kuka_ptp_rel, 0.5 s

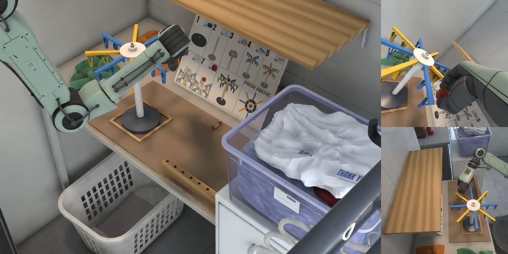R joints 1 11 107 46 -93 -63, 565 162 316, 17 20 -97, 26 94 24, 27, tips 20 33 148, 30 79 150, 7 80 150, -13 52 68. Torso joints 840. Camera 22 -1264 1437, 28 68 -68, 91 -41 -3

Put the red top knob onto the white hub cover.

PTP_REL {A1 -15.78, A2 4.53, A3 12.70, A4 -10.05, A5 -15.14, A6 19.93}
GRIP(12.7)
